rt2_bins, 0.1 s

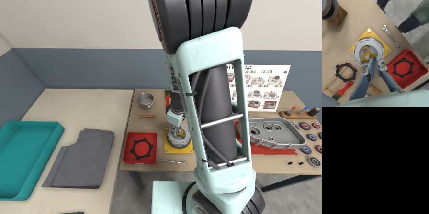R 356 73 122, -1 0 -100, -86 50 1, 9. Base. Camera -4 136 753, 63 1 -77, 2 -100 0

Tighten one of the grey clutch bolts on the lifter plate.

0 127 128 128 128 127 160 225 128 128 128
